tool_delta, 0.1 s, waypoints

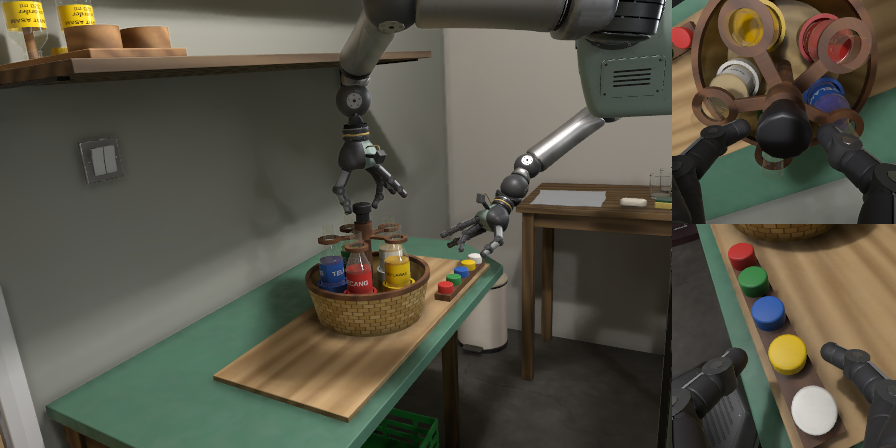R 336 486 1389, -64 59 -49, -61 1 80, 57, tips 0 -38 145, 23 103 129, 0 37 147, -23 102 129. L 34 282 1181, 0 100 0, -89 0 -46, 52, tips 0 36 145, 23 -101 130, 0 -34 146, -23 -102 129. Camera 564, -2 26 96, 100 9 0

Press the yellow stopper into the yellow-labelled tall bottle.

R500500500500500500501t500500500i500500500m500500500r500500500 L500500500500500449501t500500499i500499499m500500500r500500500
